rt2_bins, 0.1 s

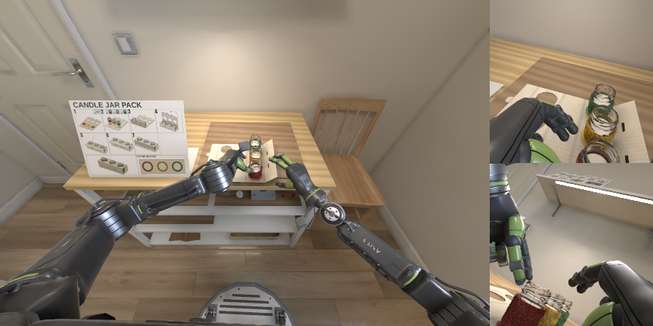R 506 -99 77, 66 55 -51, 46 25 85, 88, tips 15 -5 124, 24 99 126, 7 98 125, -10 40 66, -22 39 59. L 530 12 90, 39 -59 -71, -85 -52 -3, 52, tips 15 -13 124, 23 -80 126, 6 -80 126, -10 -41 66, -21 -39 59. Base. Head 2 46. Camera 102 2 533, 70 2 -72, 4 -100 0

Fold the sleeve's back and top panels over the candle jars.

0 126 127 130 138 127 119 21 128 128 128 128 128 128 128 128 128 128 128 128 128 128 128 132 135 128 135 119 121 130 127 129 128 128 130 128 128 129 128 128 129 129 128 128 128 128 128 128 128 128
